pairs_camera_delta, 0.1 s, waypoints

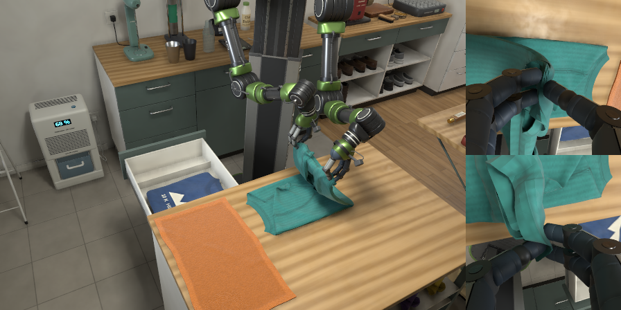R 255 -43 1506, -23 82 52, -86 7 -50, 0, tips 0 -6 141, 12 7 144, -12 7 144. L 352 79 1356, -20 82 54, -87 10 -49, 0, tips 0 7 141, 12 -10 145, -12 -9 145. Base. Camera 1901, 2 -78 -62

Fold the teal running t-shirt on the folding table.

R: position x=-25 y=+18 z=-1 rotation rx=+2.0 ry=+2.4 rz=-3.0 thumb thumb_x=+0 thumb_y=+22 thumb_z=-13 index index_x=+0 index_y=-19 index_z=-9 middle middle_x=+0 middle_y=-18 middle_z=-10 | L: position x=-26 y=+17 z=-1 rotation rx=+1.5 ry=+2.3 rz=-2.8 thumb thumb_x=+0 thumb_y=-22 thumb_z=-13 index index_x=+0 index_y=+21 index_z=-11 middle middle_x=+0 middle_y=+19 middle_z=-10 | base forward=+0 left=+0 turn_left=+0.0
